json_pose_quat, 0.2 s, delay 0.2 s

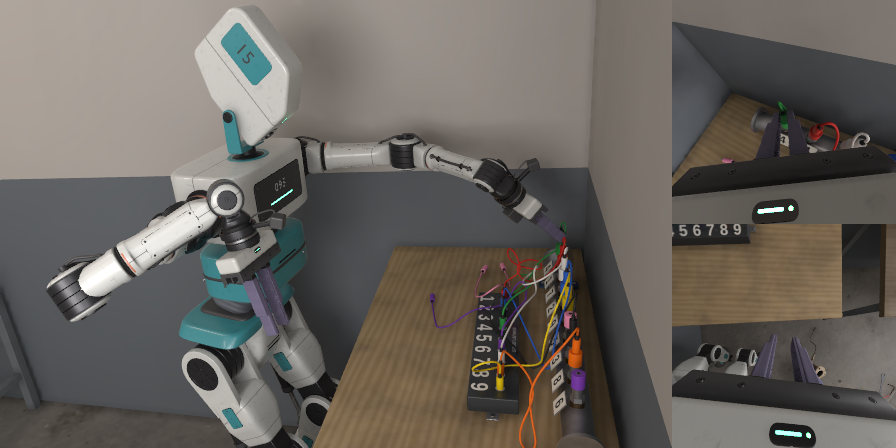R 335 -361 1048, 25 0 -97, 0 -100 0, 27. L 744 294 980, 52 45 -72, 66 -75 0, 13. Base. Camera 943 -1180 1659, -45 81 -39, 89 44 -11
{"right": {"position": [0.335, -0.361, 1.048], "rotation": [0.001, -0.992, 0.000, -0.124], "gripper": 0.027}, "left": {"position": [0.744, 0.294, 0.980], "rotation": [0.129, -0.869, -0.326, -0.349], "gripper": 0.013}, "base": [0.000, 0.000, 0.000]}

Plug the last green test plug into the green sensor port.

{"right": {"position": [0.335, -0.361, 1.049]}, "left": {"position": [0.742, 0.292, 0.976], "rotation": [0.127, -0.871, -0.327, -0.345], "gripper": 0.000}}
